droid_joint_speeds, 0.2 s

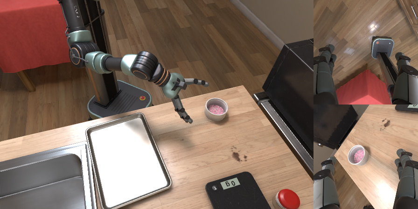R joints 29 28 83 -134 65 -82, 707 -357 130, 73 26 -63, -3 -91 -42, 126, tips 0 -75 146, 12 74 147, -12 74 147. L joints -6 142 118 -44 62 -71, 411 362 302, 0 0 -100, 0 -100 0, 126, tips 0 75 145, 12 -74 147, -12 -74 147. Torso joints 778. Camera 836 -880 763, -30 55 -78, 88 48 -1

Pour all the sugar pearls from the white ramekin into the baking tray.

[0.04, -0.25, -0.16, -0.19, -0.12, -0.77, 0.00, 0.000, 0.000, 0.000, 0.000, 0.000, 0.000, 0.000, 0.000, 0.000, 0.00, 0.00, 0.00, 0.00, 0.00, 0.00, 0.00, 0.000, 0.000, 0.000, 0.000, 0.000, 0.000, 0.000, 0.000, 0.000, 0.000]
